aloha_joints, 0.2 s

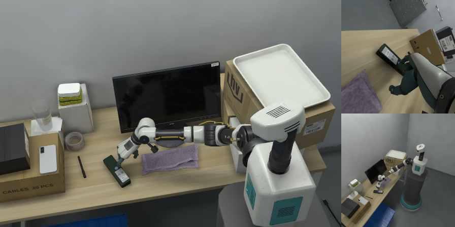R joints 11 44 73 59 -52 -46, 470 -538 50, 8 -19 -98, 91 41 0, 47, tips 15 5 123, 15 89 124, 7 43 74, -10 40 66, -22 39 59. Torso joints 382. Camera 458 814 1828, -10 -67 -74, -98 17 -3
[0.197, 0.774, 1.273, 1.038, -0.914, -0.804, 0.49, 0.015, 0.005, 0.123, 0.015, 0.089, 0.124, 0.007, 0.043, 0.074, -0.010, 0.040, 0.066, -0.022, 0.039, 0.059, 0.382]

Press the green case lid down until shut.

[0.214, 0.755, 1.245, 1.028, -0.910, -0.824, 0.48, 0.015, 0.005, 0.123, 0.015, 0.090, 0.124, 0.007, 0.043, 0.074, -0.010, 0.041, 0.065, -0.021, 0.039, 0.059, 0.382]
